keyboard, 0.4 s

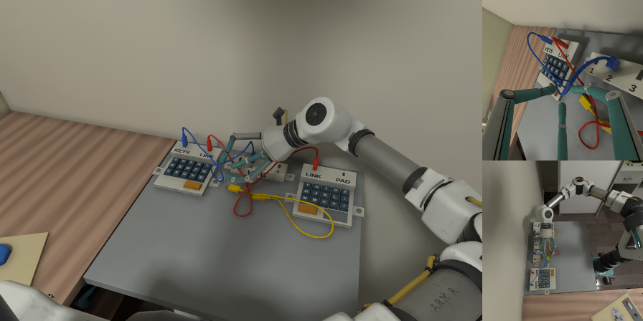R -42 596 645, -71 66 25, 60 75 -29, 31, tips 0 -22 199, 19 11 200, -19 10 200. Base. Camera 673, -1 67 75, 100 2 0

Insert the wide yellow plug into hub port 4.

> a2 f23 i1 q1 x1
